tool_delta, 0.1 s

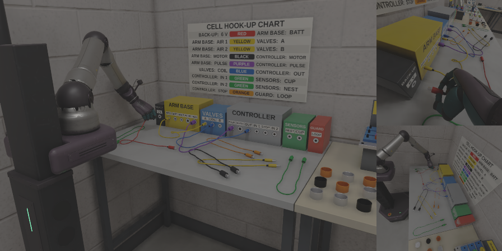R -221 450 1603, 15 88 44, 82 14 -56, 2, tips 17 34 106, 18 57 108, 7 45 63, -10 42 56, -22 42 51. Base. Camera 509, -1 29 96, 100 4 0

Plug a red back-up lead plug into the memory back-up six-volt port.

R509500518501500500498t503518489i504482488m500500500r500500500l501500500
